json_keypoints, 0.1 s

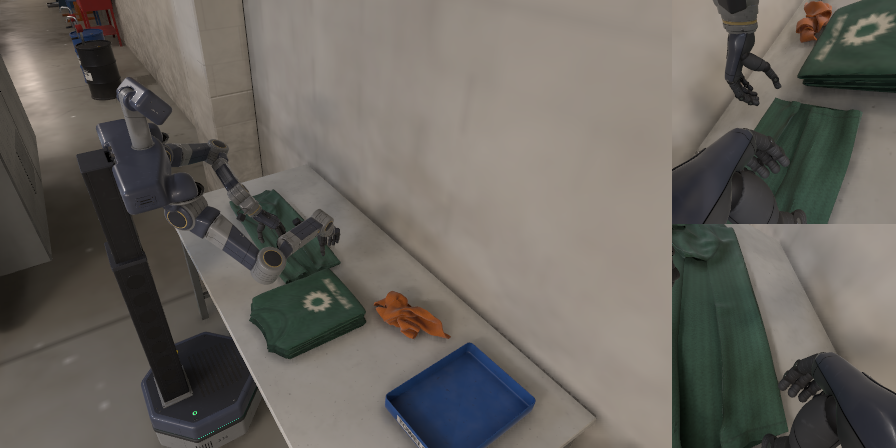R 575 -184 88, -2 -1 -100, 68 74 -3, 52, tips 15 13 124, 21 80 125, 4 80 125, -12 80 121, -27 83 110. L 401 -45 99, -3 1 -100, -83 56 3, 52, tips 15 -14 125, 21 -80 125, 4 -80 126, -13 -81 121, -28 -83 110. Base. Camera -102 -1426 1231, 41 70 -59, 86 -51 -1
{"right": {"points": [577.7, -181.9, 207.6, 550.7, -210.1, 88.6, 599.2, -157.3, 86.7], "thumb": [14.8, 13.4, 124.3], "index": [21.4, 79.9, 125.1], "middle": [3.8, 80.2, 125.3], "ring": [-12.3, 80.5, 121.3], "little": [-27.3, 82.5, 109.6]}, "left": {"points": [404.6, -45.9, 219.4, 371.5, -24.9, 100.4, 431.1, -65.0, 98.4], "thumb": [15.0, -13.5, 124.5], "index": [21.1, -80.3, 125.5], "middle": [3.6, -80.3, 125.7], "ring": [-12.6, -80.7, 121.5], "little": [-27.7, -82.5, 109.7]}, "base": [0.0, 0.0, 0.000]}

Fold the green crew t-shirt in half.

{"right": {"points": [581.8, -180.8, 205.0, 558.6, -210.4, 85.5, 603.6, -154.3, 84.5], "thumb": [14.9, 13.7, 124.3], "index": [21.4, 79.4, 125.1], "middle": [3.8, 79.6, 125.3], "ring": [-12.3, 80.0, 121.3], "little": [-27.3, 81.9, 109.6]}, "left": {"points": [403.8, -73.4, 218.9, 375.3, -48.9, 99.5, 428.8, -96.7, 98.4], "thumb": [15.1, -14.1, 124.5], "ring": [-12.5, -80.8, 121.5], "little": [-27.6, -82.7, 109.6]}, "base": [0.1, 0.0, 0.000]}
